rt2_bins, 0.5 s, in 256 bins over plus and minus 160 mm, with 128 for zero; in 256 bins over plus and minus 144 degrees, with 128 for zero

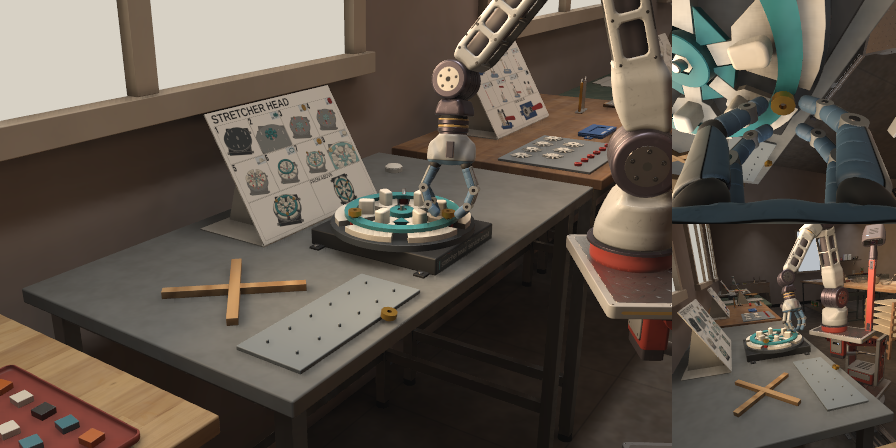R 656 -8 96, 5 23 -97, -98 17 -1, 33, tips 18 -25 147, 18 24 147, -18 22 146, -18 -22 146. Base. Camera 771 1427 584, 7 -94 -34, -100 -7 -2

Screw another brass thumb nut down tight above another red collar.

0 118 126 140 128 128 171 190 128 128 128 128 128 128 128 128 128 128 127 128 128 128 128
